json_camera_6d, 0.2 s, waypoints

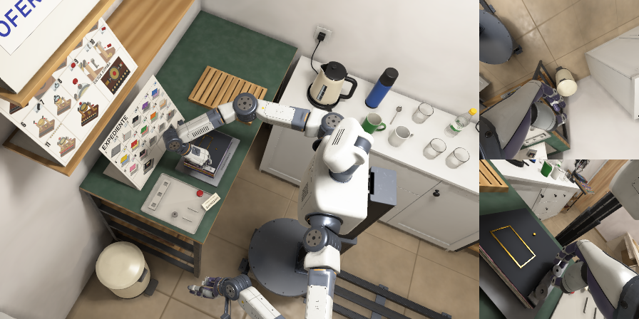R -175 13 1791, -7 47 88, 99 11 2, 22, tips 15 29 125, 24 66 125, 6 65 126, -10 40 66, -22 39 60. L -172 474 1480, -96 -7 28, -21 -48 -85, 10, tips 15 -34 124, 24 -59 125, 7 -60 125, -10 -40 66, -21 -39 59. Camera 1703, 10 -45 -89
{"right": {"position": [-0.175, 0.013, 1.791], "rotation": [0.084, -0.874, 0.478, 0.994, 0.105, 0.017], "gripper": 0.022, "thumb": [0.015, 0.029, 0.125], "index": [0.024, 0.066, 0.125], "middle": [0.006, 0.065, 0.126], "ring": [-0.010, 0.040, 0.066], "little": [-0.022, 0.039, 0.060]}, "left": {"position": [-0.172, 0.474, 1.480], "rotation": [-0.196, 0.874, -0.444, -0.211, -0.480, -0.851], "gripper": 0.010, "thumb": [0.015, -0.034, 0.124], "index": [0.024, -0.059, 0.125], "middle": [0.007, -0.060, 0.125], "ring": [-0.010, -0.040, 0.066], "little": [-0.021, -0.039, 0.059]}}

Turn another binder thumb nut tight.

{"right": {"position": [-0.176, 0.013, 1.792], "rotation": [0.087, -0.874, 0.479, 0.994, 0.109, 0.018], "gripper": 0.002, "thumb": [0.017, 0.045, 0.120], "index": [0.023, 0.059, 0.124], "middle": [0.006, 0.056, 0.123], "ring": [-0.010, 0.040, 0.063], "little": [-0.021, 0.039, 0.057]}, "left": {"position": [-0.172, 0.473, 1.480], "rotation": [-0.197, 0.874, -0.444, -0.211, -0.480, -0.851], "gripper": 0.010, "thumb": [0.015, -0.034, 0.124], "index": [0.024, -0.059, 0.125], "middle": [0.006, -0.060, 0.125], "ring": [-0.010, -0.040, 0.064], "little": [-0.021, -0.039, 0.059]}}
